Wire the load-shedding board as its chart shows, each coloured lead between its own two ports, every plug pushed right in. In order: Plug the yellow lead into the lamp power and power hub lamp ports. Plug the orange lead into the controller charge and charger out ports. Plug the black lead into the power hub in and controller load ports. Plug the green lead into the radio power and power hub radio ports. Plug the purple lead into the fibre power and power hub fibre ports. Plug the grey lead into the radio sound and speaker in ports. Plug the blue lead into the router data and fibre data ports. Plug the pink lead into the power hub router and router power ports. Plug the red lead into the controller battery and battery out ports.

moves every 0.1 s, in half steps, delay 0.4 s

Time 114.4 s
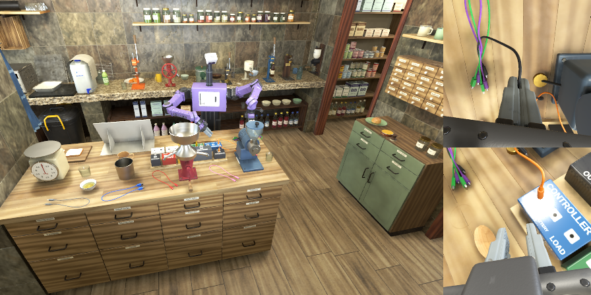C532 R482756708567573487480501402027e384724773 L561736712500600500501500400003e579676794

L483402534499538496500e493474523
L485404535499538496500e495476524
L486408538499538496500e497478524
L487416536499536496500
L490426532499534496500
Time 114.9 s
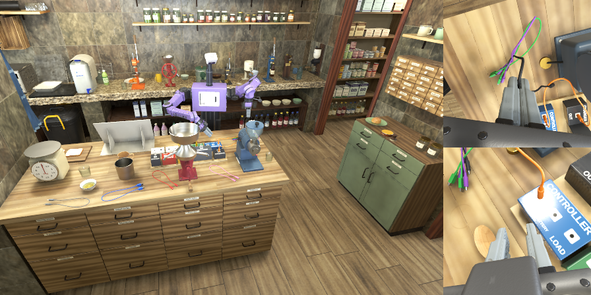C532 R482756708567573487480501402027e384724773 L558716717504600499478500402003e577669798

L492442527497532495500
L495456522497530495500
L496474513
L500486508
hold
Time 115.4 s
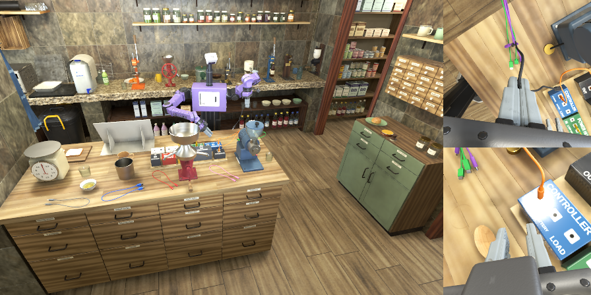C532 R482756708567573487480501402027e384724773 L555697724507600496452500412003e576664804

L500498500500502500500
L500500500
hold
hold
hold
